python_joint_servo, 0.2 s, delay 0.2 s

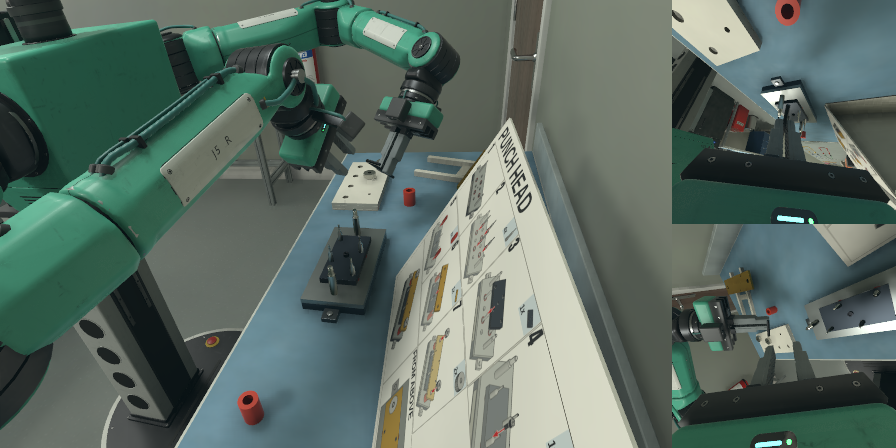R joints 85 39 -76 118 87 -61 -84, 530 -8 190, 19 62 -76, -23 -73 -65, 26. L joints 95 38 -101 88 137 -73 98, 578 92 127, -37 -57 -73, 85 -53 -1, 4. Torso joints 603. Base. Camera 708 -582 454, -29 79 -54, 96 26 -13
right.servo_j([1.485, 0.686, -1.335, 2.056, 1.525, -1.061, -1.466])
right.gripper.move(0.026)
left.servo_j([1.663, 0.658, -1.760, 1.541, 2.392, -1.270, 1.717])
left.gripper.move(0.004)
torso.move(0.603)
base.move(0.000, 0.000, 0.000)

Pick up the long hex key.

right.servo_j([1.414, 0.565, -1.386, 1.985, 1.368, -0.956, -1.402])
left.servo_j([1.665, 0.777, -1.790, 1.715, 2.370, -1.028, 1.908])
left.gripper.move(0.000)
torso.move(0.604)
